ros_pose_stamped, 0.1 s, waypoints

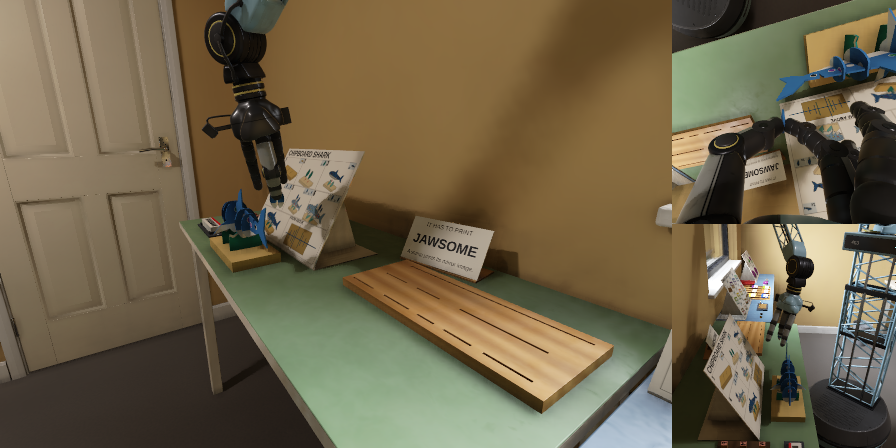R 565 -148 198, 14 -13 -98, 91 41 8, 0, tips 0 -12 175, 30 95 176, 0 8 177, -30 97 176. Camera -100 -380 298, 96 15 -25, 15 -99 -2
pose: {position: {x: 0.5647, y: -0.1477, z: 0.1984}, orientation: {x: 0.542, y: 0.834, z: -0.017, w: 0.098}}
gripper: {position: 0.0000}
thumb: {thumb_x: 0.0000, thumb_y: -0.0116, thumb_z: 0.1747}
index: {index_x: 0.0303, index_y: 0.0947, index_z: 0.1757}
middle: {middle_x: 0.0000, middle_y: 0.0080, middle_z: 0.1774}
ring: {ring_x: -0.0303, ring_y: 0.0972, ring_z: 0.1757}

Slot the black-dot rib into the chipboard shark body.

pose: {position: {x: 0.6046, y: -0.0807, z: 0.1857}, orientation: {x: 0.417, y: 0.903, z: -0.001, w: 0.102}}
thumb: {thumb_x: 0.0000, thumb_y: 0.0073, thumb_z: 0.1657}
index: {index_x: 0.0303, index_y: 0.0943, index_z: 0.1759}
middle: {middle_x: 0.0000, middle_y: -0.0226, middle_z: 0.1598}
ring: {ring_x: -0.0303, ring_y: 0.0968, ring_z: 0.1759}
